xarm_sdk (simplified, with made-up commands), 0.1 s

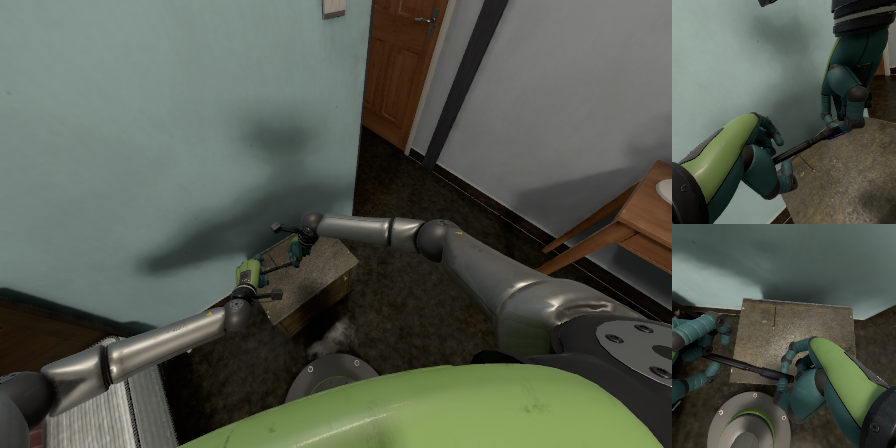R 493 34 224, -52 33 -79, 85 8 -52, 1, tips 18 35 106, 23 56 107, 6 45 63, -10 43 56, -22 42 51. L 492 132 236, 38 -20 -90, -92 -4 -38, 13, tips 17 -27 107, 17 -67 108, 6 -43 74, -10 -40 66, -21 -39 59. Camera 121 -18 949, 57 -15 -81, -25 -97 0
right.set_servo_cartesian([492.6, 33.8, 223.7, -146.7, -18.6, 83.5])
right.set_gripper_position(5)
right.move_thumb(18.4, 35.3, 106.2)
right.move_index(22.8, 56.3, 107.5)
right.move_middle(6.4, 45.4, 62.9)
right.move_ring(-9.9, 43.0, 55.8)
right.move_little(-21.8, 41.7, 50.7)
left.set_servo_cartesian([492.2, 132.4, 236.5, -157.3, -11.7, -92.2])
left.set_gripper_position(118)
left.move_thumb(17.3, -26.7, 106.8)
left.move_index(17.4, -67.0, 107.9)
left.move_middle(6.4, -43.3, 74.3)
left.move_ring(-9.8, -40.3, 66.0)
left.move_little(-21.4, -39.4, 59.2)

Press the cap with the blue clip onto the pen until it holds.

right.set_servo_cartesian([492.6, 33.7, 223.8, -146.7, -18.6, 83.5])
right.set_gripper_position(0)
right.move_thumb(22.4, 48.3, 100.2)
right.move_index(20.3, 45.4, 100.5)
right.move_middle(6.4, 45.4, 63.0)
right.move_ring(-10.3, 42.6, 55.9)
right.move_little(-21.3, 41.3, 50.9)
left.set_servo_cartesian([489.2, 133.4, 237.3, -157.5, -8.5, -88.6])
left.move_thumb(17.5, -26.4, 106.7)
left.move_index(17.4, -66.8, 108.0)
left.move_middle(6.4, -43.9, 73.8)
left.move_little(-20.8, -39.3, 58.8)
